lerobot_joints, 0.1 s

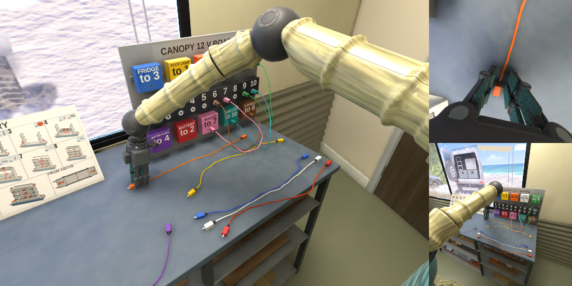R joints 105 14 43 74 -52 -49 -45, 891 -31 872, 2 15 -99, -100 9 -1, 26. Torso joints 706. Camera 231 162 1439, 64 -54 -55, -66 -75 -3
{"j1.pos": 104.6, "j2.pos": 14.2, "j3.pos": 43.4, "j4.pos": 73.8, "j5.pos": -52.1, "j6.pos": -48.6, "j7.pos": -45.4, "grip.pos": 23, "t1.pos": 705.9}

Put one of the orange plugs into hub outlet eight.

{"j1.pos": 104.4, "j2.pos": 14.2, "j3.pos": 43.3, "j4.pos": 73.7, "j5.pos": -52.2, "j6.pos": -48.3, "j7.pos": -45.5, "grip.pos": 0, "t1.pos": 705.6}
